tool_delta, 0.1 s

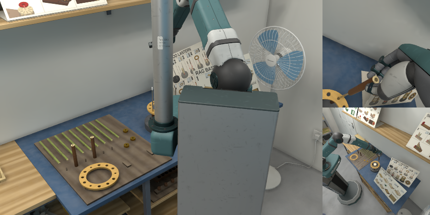R -19 607 1525, 0 100 0, -29 0 96, 7, tips 15 36 124, 24 58 125, 6 57 125. Base. Camera 1764, -1 48 88, 100 2 0

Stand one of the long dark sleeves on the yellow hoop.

R500500528500500500493t500506498i499497499m500496499
